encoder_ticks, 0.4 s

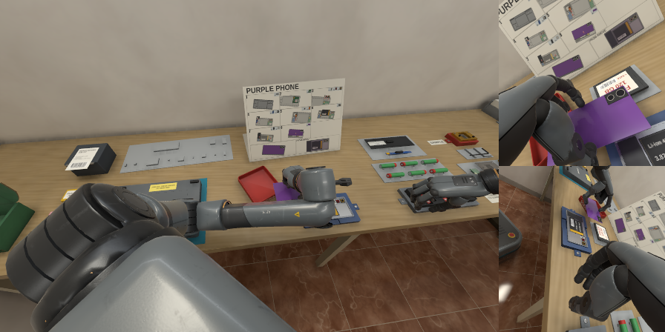R joints 62 39 -43 51 101 -91 -86, 650 -221 100, 0 -1 -100, -24 97 -1, 21, tips 17 28 124, 25 66 125, 6 66 125, -14 66 121. L joints 19 24 -47 115 -8 -112 98, 501 131 69, 7 -4 -100, -63 -77 -2, 37, tips 16 -10 116, 27 -82 117, 6 -44 65, -13 -41 59. Torso joints 655. Base. Head 36 49. Camera 113 47 607, 53 38 -76, 59 -81 0
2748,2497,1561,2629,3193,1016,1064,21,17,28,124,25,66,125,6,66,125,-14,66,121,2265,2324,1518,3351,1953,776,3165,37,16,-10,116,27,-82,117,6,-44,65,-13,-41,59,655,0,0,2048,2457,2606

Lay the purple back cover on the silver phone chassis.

2748,2498,1561,2630,3193,1016,1065,21,17,29,124,25,66,125,6,66,125,-15,66,121,2341,2232,1461,3238,1953,765,3213,22,17,-14,116,27,-78,116,6,-44,65,-13,-41,59,655,0,0,2048,2456,2606
